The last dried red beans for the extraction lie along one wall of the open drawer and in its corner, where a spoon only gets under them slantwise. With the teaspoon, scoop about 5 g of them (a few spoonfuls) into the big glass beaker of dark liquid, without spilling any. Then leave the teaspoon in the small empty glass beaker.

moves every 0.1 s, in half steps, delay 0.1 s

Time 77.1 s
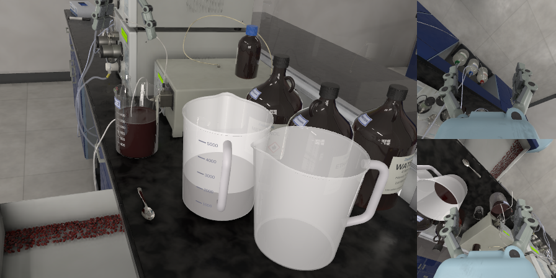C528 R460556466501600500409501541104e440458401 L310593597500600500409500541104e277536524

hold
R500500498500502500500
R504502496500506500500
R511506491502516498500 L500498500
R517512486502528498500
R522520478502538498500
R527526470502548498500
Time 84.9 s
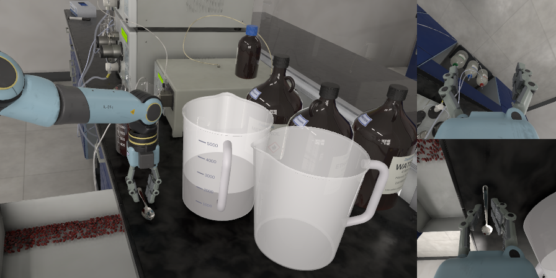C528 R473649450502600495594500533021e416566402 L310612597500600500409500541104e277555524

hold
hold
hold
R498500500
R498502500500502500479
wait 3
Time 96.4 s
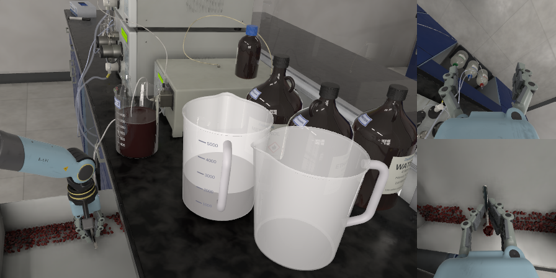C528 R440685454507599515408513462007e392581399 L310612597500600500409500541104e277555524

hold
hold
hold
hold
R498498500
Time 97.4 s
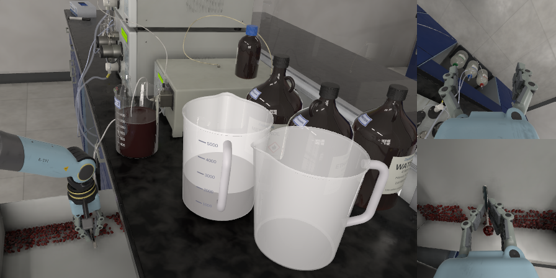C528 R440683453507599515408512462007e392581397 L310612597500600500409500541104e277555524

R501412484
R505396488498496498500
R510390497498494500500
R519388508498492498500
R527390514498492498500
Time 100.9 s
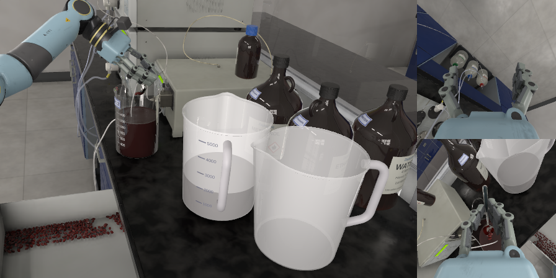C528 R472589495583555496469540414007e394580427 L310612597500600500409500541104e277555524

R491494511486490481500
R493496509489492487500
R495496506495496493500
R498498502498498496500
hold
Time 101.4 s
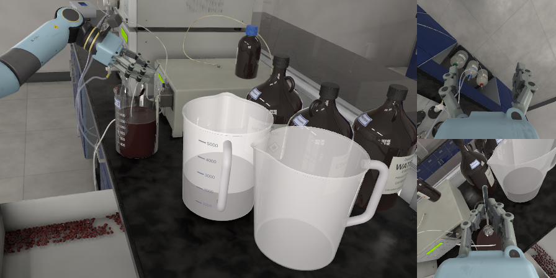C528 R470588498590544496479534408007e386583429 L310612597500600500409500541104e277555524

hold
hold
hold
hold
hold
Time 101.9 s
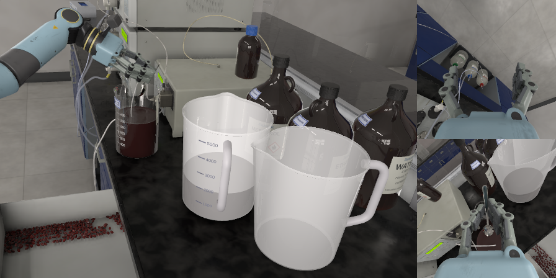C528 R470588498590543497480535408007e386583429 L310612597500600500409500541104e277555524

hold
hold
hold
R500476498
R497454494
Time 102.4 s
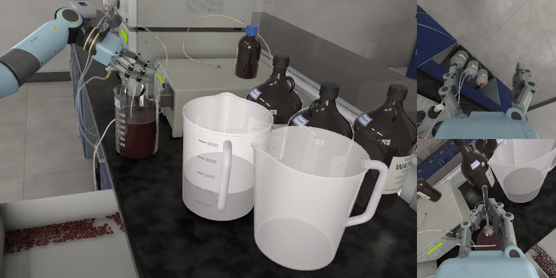C528 R470588498590543497480535408007e386583429 L310612597500600500409500541104e277555524

R484446472504502502500
R471462443508506503500
R459494420512508503500
R454528411516508503500
R453556415516508505500
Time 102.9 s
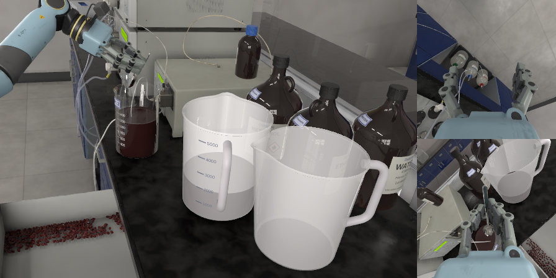C528 R464581486589546497476540411007e388583421 L310612597500600500409500541104e277555524

R455570422515510507500
R458580428513510507500
R460586432513508507500
R462590436515508507500
R463590438515508509500
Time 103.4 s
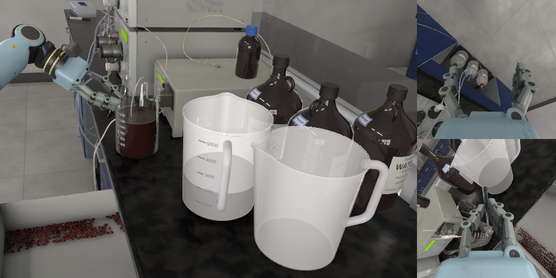C528 R453599468586550498469550419007e380585397 L310612597500600500409500541104e277555524

R465592443515508509500
R467594445515506509500
R469596447515506509500
R471598449513506509500
R474598453513506509500
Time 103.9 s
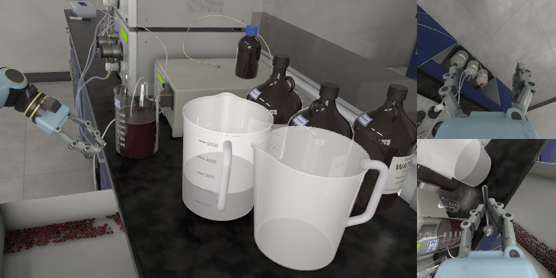C528 R445623454582557500460558429007e372582381 L310612597500600500409500541104e277555524

R476600458515506509500
R479604462515506509500
R483606466513506509500
R494608479513504509500
R503606494511504509500
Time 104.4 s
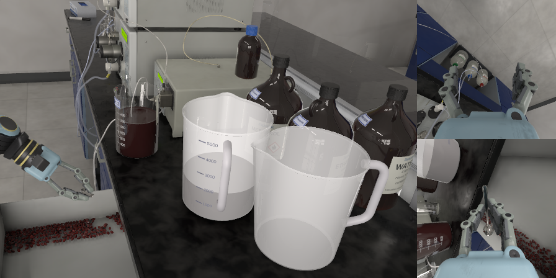C528 R441650445578562503452563438007e366581376 L310611597500600500409500541104e277555524

R517598514508502505500
R528586529504500502500
R529566533502500502500
R524546528
R512522517
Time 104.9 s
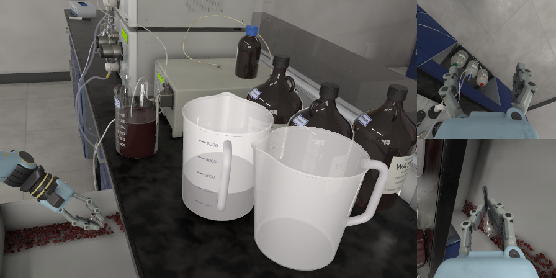C528 R446672449577564505450564442007e369586391 L310612597500600500409500541104e277555524

hold
hold
hold
R500500500
hold
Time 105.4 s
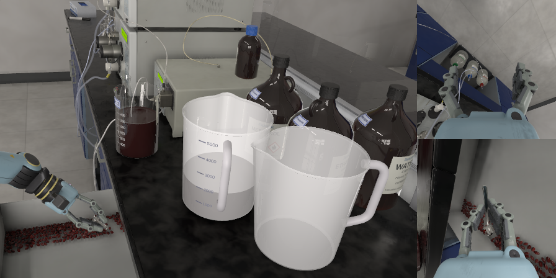C528 R447673451576565505450564442007e370586395 L310612597500600500409500541104e277555524

hold
R515508515
R527520533
R522532546
R502542544
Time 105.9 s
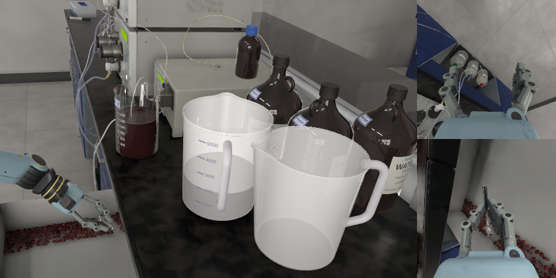C528 R451676455577564505450564442007e373587400 L310611597500600500409500541104e277555524

R485538535
R478528524
R469516509
R462508499
R457502488
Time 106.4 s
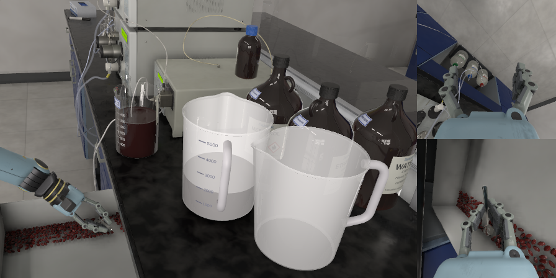C528 R446684461576564505450564442007e373588414 L311612597500600500409500541104e277555524

R457500484
R463500485499502506500
R471502487501504512500
R483504490500508518500
R489508491500512522500
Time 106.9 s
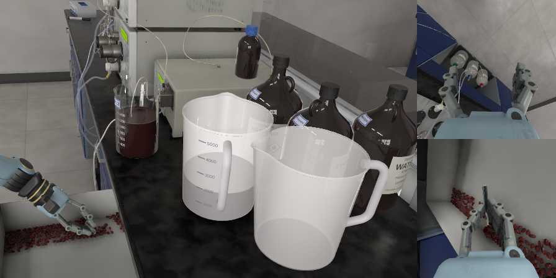C528 R437684458573569504445561443007e367588408 L310612597500600500409500541104e277555524

R495508493500512526500
R495506493500512526500
R495506493501512528500
R493506493501512528500
R495506493503510528500
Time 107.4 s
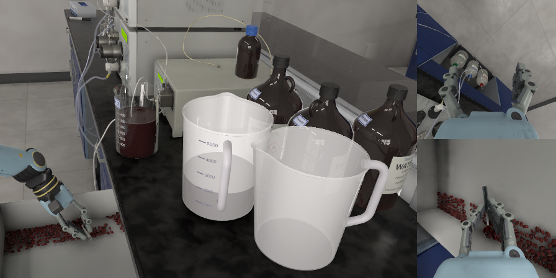C528 R435686456556583497427547450007e370588406 L310612597500600500409500541104e277555524

R495506491505510529500
R497506492507508531500
R495504491507508531500
R495502491509506531500
R497500492513506529500
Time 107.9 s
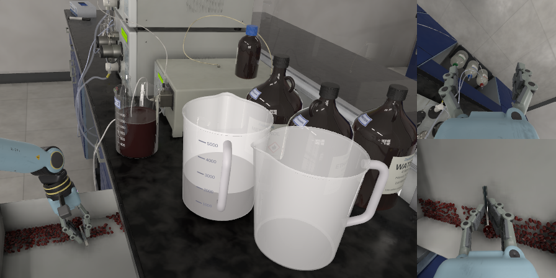C528 R434688455533595498414529458007e378586403 L310612597500600500409500541104e277555524

R499496488515504530500
R501490486518502528500
R503486486518500524500
R503484488516500518500
hold
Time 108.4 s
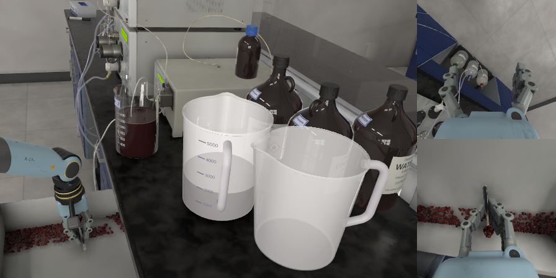C528 R434686452510599511408514463007e386583396 L310612597500600500409500541104e277555524

R500496498504500502500
R500500500
hold
hold
hold
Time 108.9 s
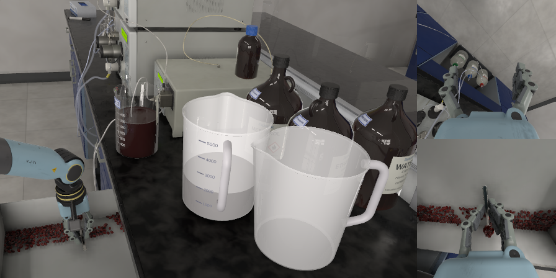C528 R434685451508599514408512463007e388582394 L310612597500600500409500541104e277555524

hold
R498500498
hold
hold
hold
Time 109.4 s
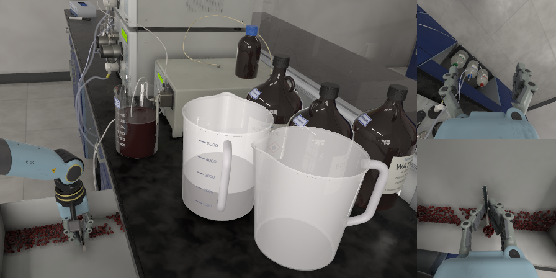C528 R434685451508599514408512463007e388582393 L310612597500600500409500541104e277555524

R502476496
R507452493
R515424491500498500500
R523410494500496500500
R530398501498494498500
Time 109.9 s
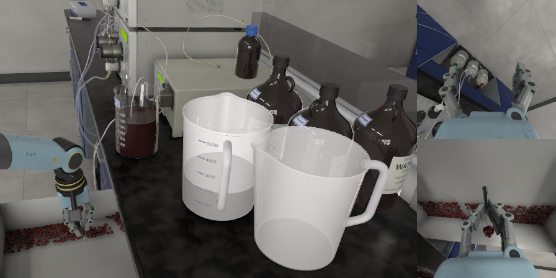C528 R436675450508599513408513462007e390579387 L310612597500600500409500541104e277555524

R535394509498494498500
R537392515498494498500
R540392520498492498500
R544396524496492498500
R546398528496492498500
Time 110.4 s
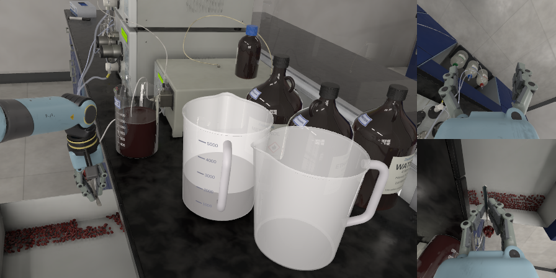C528 R445648453510599512411515457007e404568378 L310612597500600500409500541104e277555524

R547398530498492498500
R549398533498492498500
R551400533498494498500
R551402535498494498500
R551404537498494498500
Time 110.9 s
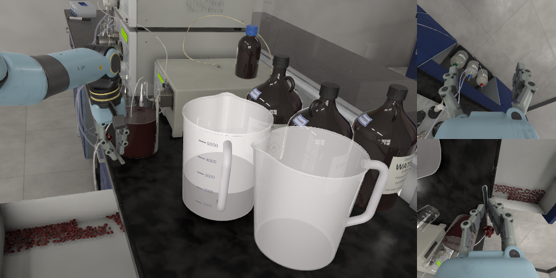C528 R457623460512599511414515451007e419555380 L310612597500600500409500541104e277555524

R551406539498494498500
R552410545498494500500
R553418555498494500500
R552438573500494502500
R544460586500494500500
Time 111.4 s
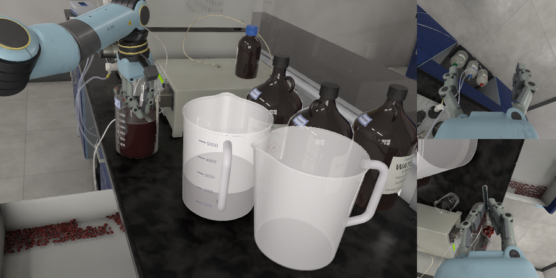C528 R470601472511599510417514446007e428551393 L310611597500600500409500541104e277555524

R530480585497492490500
R518492570494490477500
R506496543491492467500
R500494518491494463500
R497492506490494461500
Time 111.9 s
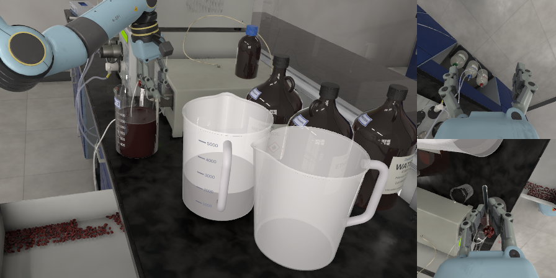C528 R476596488521598507422521441007e423560418 L310612597500600500409500541104e277555524

R498492504489492463500
R497490506487492465500
R495490508487492465500
R493490507485490465500
R493490509483490464500
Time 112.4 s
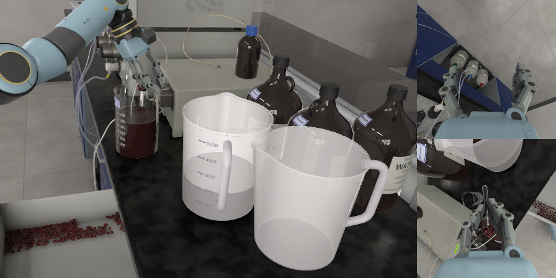C528 R475594489553585499437539432007e413569420 L310612597500600500409500541104e277555524

R493488511483490466500
R491488513483488468500
R491488513483486468500
R491488513483486468500
R489488515481486468500
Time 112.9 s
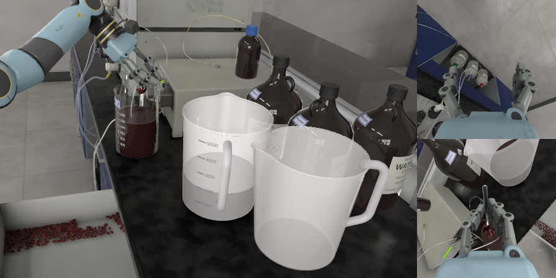C528 R474591493575566495457542420007e401577426 L310612597500600500409500541104e277555524

R489490515481486470500
R489490515480486472500
R489492513484488476500
R491494511488490483500
R493496509491492487500
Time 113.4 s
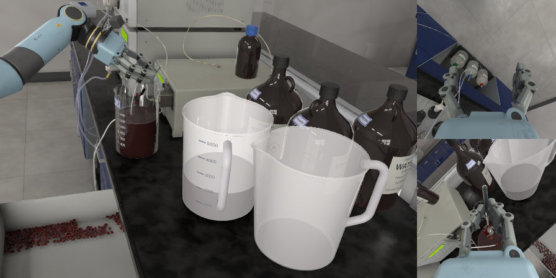C528 R471589496589546495476537410007e388582429 L310612597500600500409500541104e277555524

hold
R498498502498498498500
hold
hold
hold
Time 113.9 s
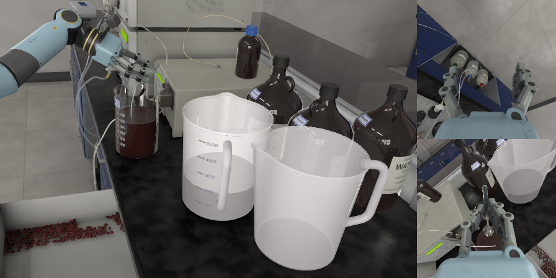C528 R470588498591542496480535408007e386583429 L310612597500600500409500541104e277555524

hold
hold
hold
hold
hold
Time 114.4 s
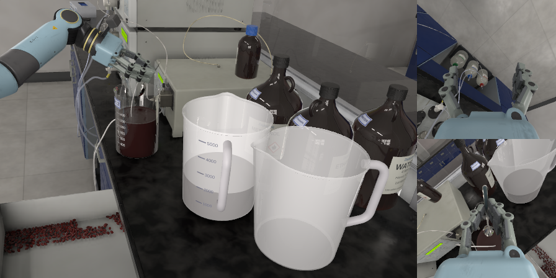C528 R470588498591542496480535408007e386583429 L310612597500600500409500541104e277555524

hold
hold
R500476498
R502452500500500498500
R509434507501494490500
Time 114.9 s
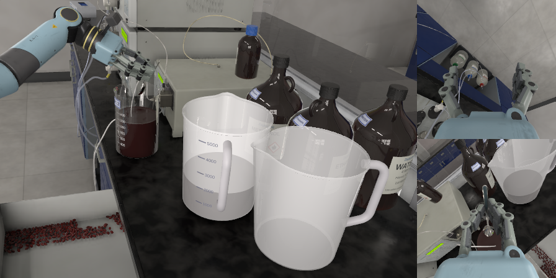C528 R470585497591542496480535408007e386583429 L310612597500600500409500541104e277555524

R521436514502490480500
R530456521501484472500
R534480525501480468500
R534500525501478466500
R534508525501476468500
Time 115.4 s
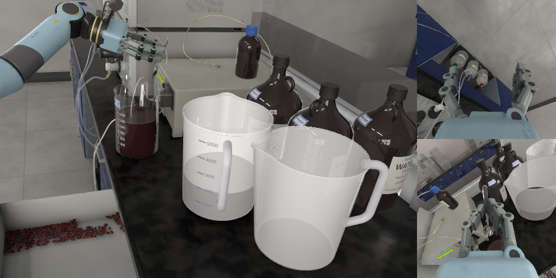C528 R477575502597523507498537407007e389582428 L310612597500600500409500541104e277555524

R534514525501474470500
R536518525499472470500
R536522525497472472500
R536522525496470474500
R536524525494468475500
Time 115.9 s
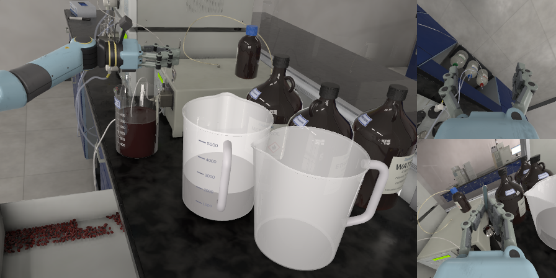C528 R486578509596498528527533410007e392581422 L310612597500600500409500541104e277555524

R538524526492468479500
R540524526488466483500
R540522526485466487500
R540522524481466492500
R538520524478466498500
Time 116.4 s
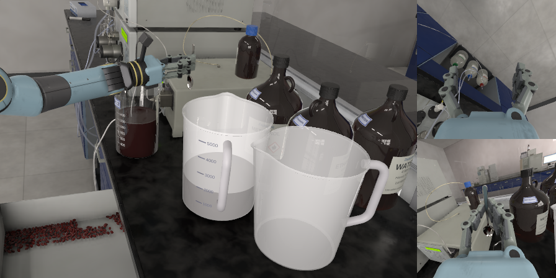C528 R496583516583487555556518419007e401577420 L310612597500600500409500541104e277555524

R536518523476468504500
R534518519473472510500
R531516517471476513500
R527514514470476517500
R521512514470478519500
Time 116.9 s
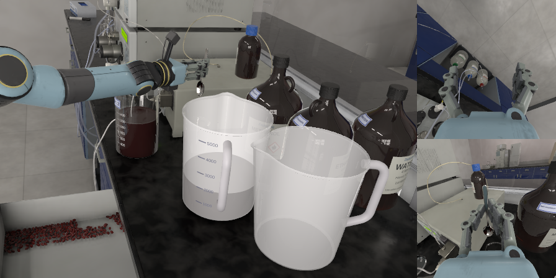C528 R504587521567505574574506433007e412570421 L310612597500600500409500541104e277555524

R519514512470482519500
R515520509468486517500
R509528509466488515500
R501542506471490513500
R496554502475494512500
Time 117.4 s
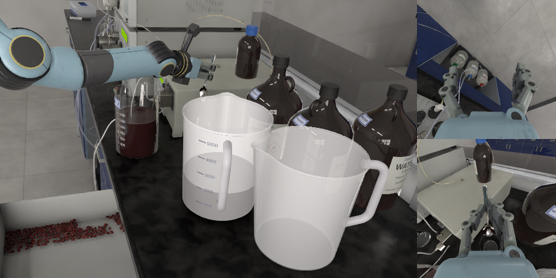C528 R508593524553535577582501443007e419563425 L310612597500600500409500541104e277555524

R492554497485498507500
R492542497
R494526497
hold
hold
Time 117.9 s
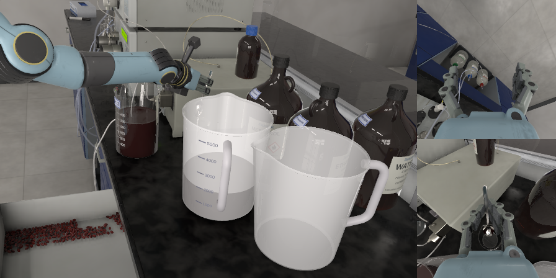C528 R507603524550544574583499444007e419562430 L310612597500600500409500541104e277555524

hold
R498498498
R498502498
R499518494
R499536492
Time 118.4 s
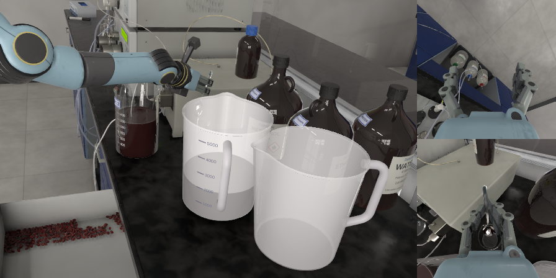C528 R507604524550544574583499444007e419562430 L310612597500600500409500541104e277555524

R495548491
R493550493
R491548493
R493544493
R493540493
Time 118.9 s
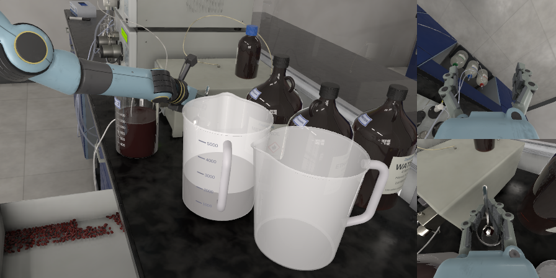C528 R505616522550544574583499444007e417562434 L310612597500600500409500541104e277555524

R492534497
R494530497
R496524498
R498514498
hold
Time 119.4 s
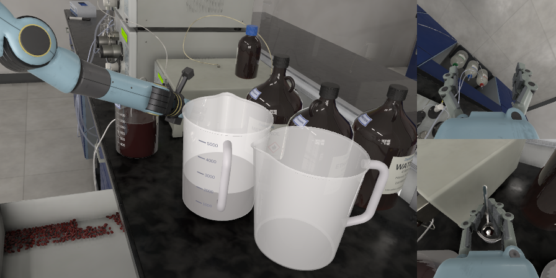C528 R504624521550544574583499444007e417560439 L310612597500600500409500541104e277555524

hold
hold
R498500500500500500513
hold
hold
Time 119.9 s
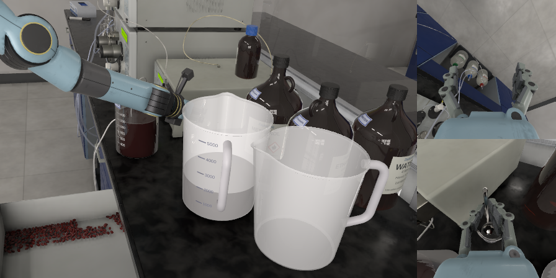C528 R504624521550544574583499444015e417559441 L310612597500600500409500541104e277555524

R500498498
R497494492
R491484483
R482472472
R477460462
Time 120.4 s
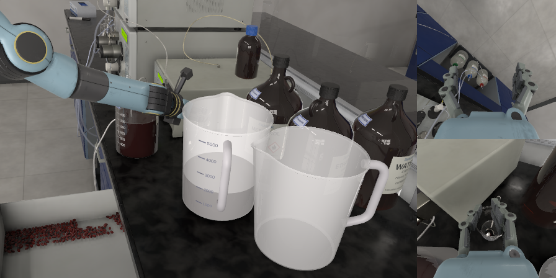C528 R503622519550545574583499444020e416563436 L310612597500600500409500541104e277555524

R474452457
R473446461
R475438466
R479430470
R484432476
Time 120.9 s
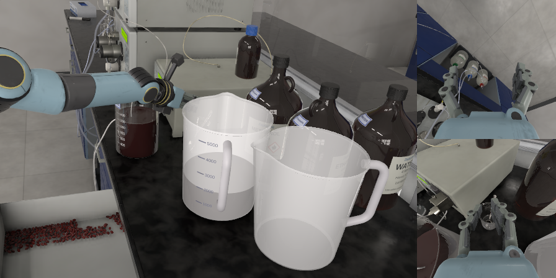C528 R497610510551544574583499444021e414568412 L310612597500600500409500541104e277555524

R490446483
R493466489
R496482496500500500500
hold
hold
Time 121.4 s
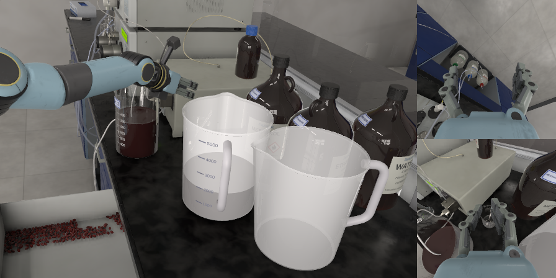C528 R495600507550544574583499444021e417565401 L310612597500600500409500541104e277555524

hold
hold
hold
hold
hold
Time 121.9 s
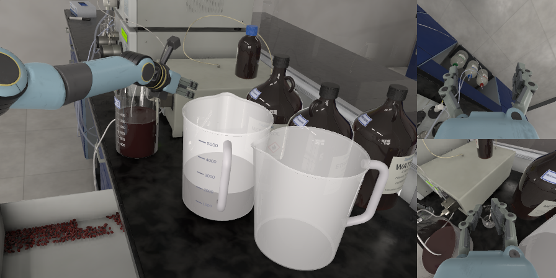C528 R495600507550544574583499444021e417565401 L310612597500600500409500541104e277555524

hold
hold
hold
hold
hold
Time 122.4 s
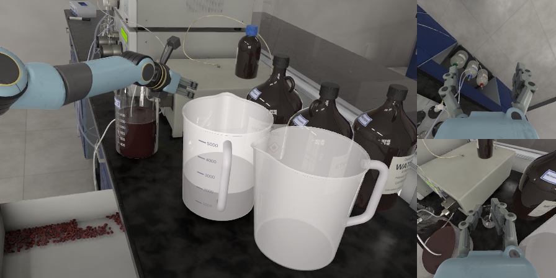C528 R495600507550544574583499444021e417565401 L310612597500600500409500541104e277555524

hold
hold
hold
hold
hold
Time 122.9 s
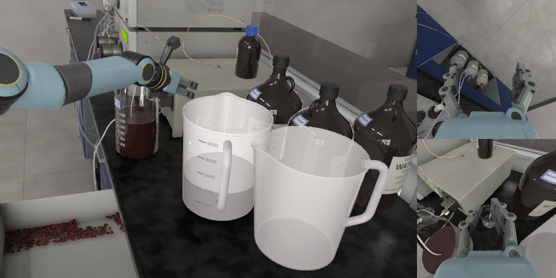C528 R495600507550544574583499444021e417565401 L310612597500600500409500541104e277555524

done
